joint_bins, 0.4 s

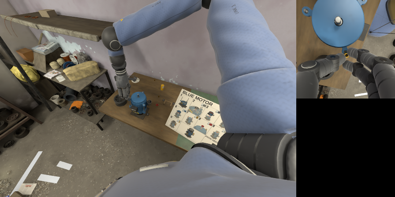R joints 114 25 -114 119 -68 17 32, 620 -52 197, -8 -1 -100, -86 51 7, 0, tips 0 -11 176, 15 12 178, -15 4 176. Torso joints 750. Base. Head -20 49. Camera 131 -31 712, 61 -22 -76, -34 -94 0

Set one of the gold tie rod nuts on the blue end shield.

127 128 128 128 128 128 126 0 128 128 128 128 128 128 128 128 128 128 128 128 128 128 128
